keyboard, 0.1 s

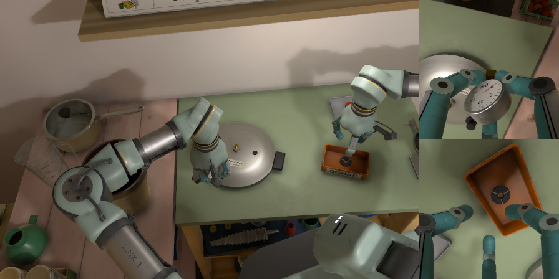R 311 892 589, 0 100 0, -98 0 -21, 46, tips 0 -31 146, 27 15 147, -27 15 146. L -79 840 476, 0 100 -1, -73 -1 -68, 15, tips 0 17 146, 13 -6 146, -14 -6 146. Base. Camera 962, -8 82 57, 99 10 0

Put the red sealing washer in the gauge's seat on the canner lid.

R> d7 w23 e1 L> x15
